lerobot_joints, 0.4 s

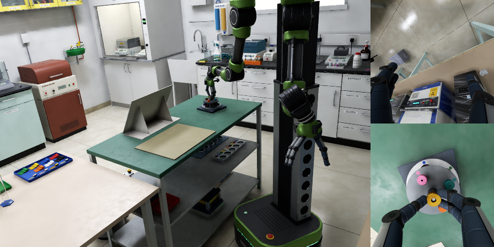R joints 94 14 77 9 -52 166, 53 -760 107, -1 0 -100, -12 99 0, 17, tips 0 -17 144, 12 17 146, -12 18 146. L joints 48 14 103 -37 -113 -69, 372 633 267, 25 28 -93, -95 23 -19, 126, tips 0 75 145, 12 -74 147, -12 -74 147. Torso joints 797. Base. Camera 1110 1389 848, -33 -87 -37, -92 39 -9
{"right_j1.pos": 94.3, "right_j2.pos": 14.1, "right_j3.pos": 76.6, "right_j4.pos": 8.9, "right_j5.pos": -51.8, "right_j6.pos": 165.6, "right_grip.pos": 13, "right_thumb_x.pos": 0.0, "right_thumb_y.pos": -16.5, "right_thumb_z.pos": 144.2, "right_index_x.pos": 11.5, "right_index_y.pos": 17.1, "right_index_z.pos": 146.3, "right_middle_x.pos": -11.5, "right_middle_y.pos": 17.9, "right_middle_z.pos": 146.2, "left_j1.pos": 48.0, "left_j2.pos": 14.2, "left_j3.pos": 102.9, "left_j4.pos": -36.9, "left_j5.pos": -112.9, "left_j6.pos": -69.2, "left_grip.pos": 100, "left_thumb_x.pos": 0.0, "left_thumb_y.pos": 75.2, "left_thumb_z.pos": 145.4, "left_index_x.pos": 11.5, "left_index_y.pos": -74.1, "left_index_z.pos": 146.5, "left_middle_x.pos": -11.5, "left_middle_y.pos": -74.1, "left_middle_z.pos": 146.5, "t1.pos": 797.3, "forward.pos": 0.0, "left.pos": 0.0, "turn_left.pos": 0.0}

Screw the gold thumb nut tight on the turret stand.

{"right_j1.pos": 99.7, "right_j2.pos": 20.7, "right_j3.pos": 67.4, "right_j4.pos": 37.9, "right_j5.pos": -75.0, "right_j6.pos": 105.4, "right_grip.pos": 20, "right_thumb_x.pos": 0.0, "right_thumb_y.pos": -20.9, "right_thumb_z.pos": 143.9, "right_index_x.pos": 11.5, "right_index_y.pos": 22.0, "right_index_z.pos": 146.7, "right_middle_x.pos": -11.5, "right_middle_y.pos": 22.8, "right_middle_z.pos": 146.5, "left_j1.pos": 48.0, "left_j2.pos": 14.2, "left_j3.pos": 102.9, "left_j4.pos": -36.9, "left_j5.pos": -112.9, "left_j6.pos": -69.2, "left_grip.pos": 100, "left_thumb_x.pos": 0.0, "left_thumb_y.pos": 75.2, "left_thumb_z.pos": 145.4, "left_index_x.pos": 11.5, "left_index_y.pos": -74.1, "left_index_z.pos": 146.5, "left_middle_x.pos": -11.5, "left_middle_y.pos": -74.1, "left_middle_z.pos": 146.5, "t1.pos": 797.4, "forward.pos": 0.0, "left.pos": -0.1, "turn_left.pos": 0.0}
